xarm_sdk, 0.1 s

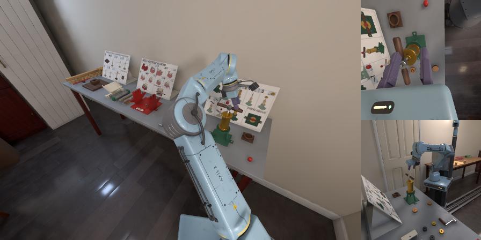R 552 0 294, -17 -43 -89, -93 37 0, 38. Base. Camera 24 195 641, 75 9 -65, 12 -99 0
arm.set_servo_cartesian([552.3, 0.0, 294.5, 179.9, -27.4, -111.7])
arm.set_gripper_position(443)
base.move(0.0, 0.0, 0.0)

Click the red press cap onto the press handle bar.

arm.set_servo_cartesian([516.1, -26.9, 269.4, 179.9, -27.4, -107.4])
base.move(-0.1, 0.0, 0.0)
